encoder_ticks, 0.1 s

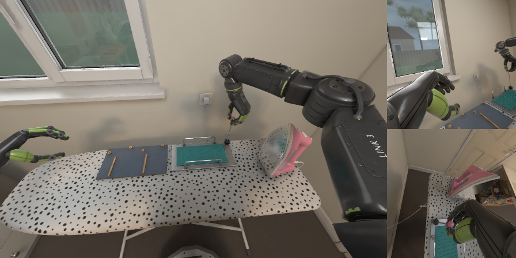R joints 100 25 -102 61 95 -107 158, 573 -225 1042, 16 24 -96, -54 -79 -29, 8, tips 13 36 124, 21 64 125, 4 54 124, -13 56 122, -28 58 110. L joints 116 105 -122 107 164 -35 -57, 426 373 1096, 37 -68 -63, -79 14 -60, 36, tips 15 -22 124, 21 -73 126, 4 -72 125, -13 -73 121, -28 -75 109. Torso joints 458. Base. Head -6 43. Camera 105 -6 1433, 73 -7 -68, -10 -100 0
3191,2330,887,2739,3129,834,3846,8,13,36,124,21,64,125,4,54,124,-13,56,122,-28,58,110,3372,3244,654,3265,3914,1651,1396,36,15,-22,124,21,-73,126,4,-72,125,-13,-73,121,-28,-75,109,458,0,0,2048,1984,2537

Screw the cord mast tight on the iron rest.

3195,2356,888,2790,3083,863,3692,24,15,25,124,21,67,125,4,63,125,-13,67,122,-28,69,109,3372,3244,655,3265,3913,1651,1397,36,15,-21,124,21,-72,125,4,-72,125,-13,-73,121,-28,-75,109,458,0,0,2048,1983,2537
